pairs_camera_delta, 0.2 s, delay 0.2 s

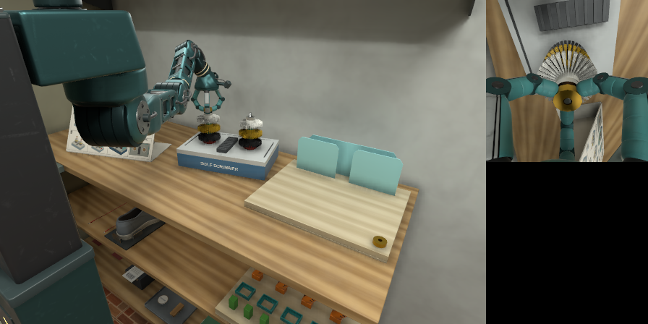R -137 -195 1183, 0 89 45, -83 25 -49, 27, tips 0 -21 134, 19 11 135, -20 12 135. Base. Camera 1366, 0 -89 -45

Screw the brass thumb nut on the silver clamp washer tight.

position x=+0 y=-1 z=+0 rotation rx=+0.1 ry=+13.1 rz=+6.7 grip=-15 thumb thumb_x=+0 thumb_y=+6 thumb_z=-4 index index_x=-12 index_y=-7 index_z=-8 middle middle_x=+12 middle_y=-7 middle_z=-8 | base forward=+0 left=+0 turn_left=+0.0
